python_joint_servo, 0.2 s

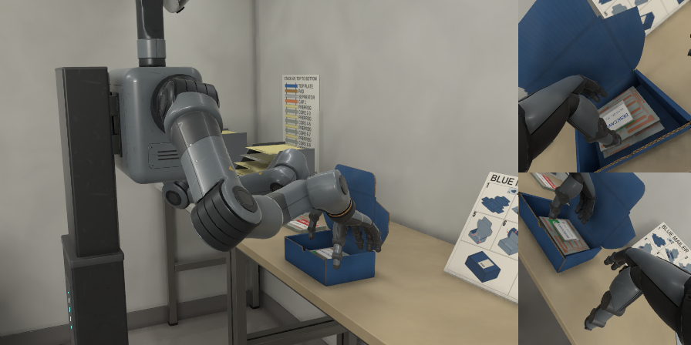R joints -12 58 -25 132 25 -48 26, 452 -219 914, 9 3 -100, 91 41 9, 96, tips 17 -16 120, 29 109 122, 6 110 123, -18 110 119. L joints 18 12 -50 104 -9 -84 56, 511 -9 907, 0 0 -100, -100 0 0, 80, tips 17 1 124, 28 -95 125, 6 -95 125, -17 -96 121. Torso joints 738. Base. Camera -259 -1274 1344, 40 90 -18, 91 -41 -2
right.servo_j([-0.202, 1.013, -0.433, 2.303, 0.436, -0.841, 0.461])
right.gripper.move(0.096)
right.move_thumb(0.017, -0.016, 0.120)
right.move_index(0.029, 0.109, 0.122)
right.move_middle(0.006, 0.110, 0.123)
right.move_ring(-0.018, 0.110, 0.119)
left.servo_j([0.306, 0.207, -0.865, 1.812, -0.163, -1.464, 0.974])
left.gripper.move(0.080)
left.move_thumb(0.017, 0.001, 0.124)
left.move_index(0.028, -0.095, 0.125)
left.move_middle(0.006, -0.095, 0.125)
left.move_ring(-0.017, -0.096, 0.121)
torso.move(0.738)
base.move(0.000, 0.000, 0.000)

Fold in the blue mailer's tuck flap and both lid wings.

right.move_thumb(0.017, -0.016, 0.121)
right.move_index(0.030, 0.108, 0.122)
right.move_middle(0.006, 0.109, 0.123)
left.servo_j([0.307, 0.207, -0.864, 1.812, -0.162, -1.465, 0.973])
left.move_thumb(0.016, 0.001, 0.124)
left.move_ring(-0.017, -0.095, 0.121)
